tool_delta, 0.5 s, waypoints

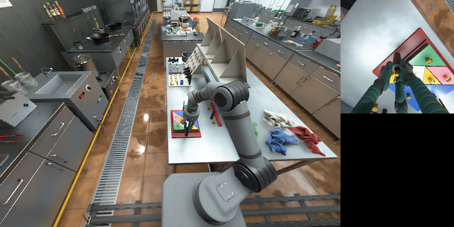R 131 705 478, -1 100 0, -100 -1 -2, 22. Base. Camera 1636, 0 75 66, 100 0 0

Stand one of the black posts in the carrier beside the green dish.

R526499502500500500490 B500500500
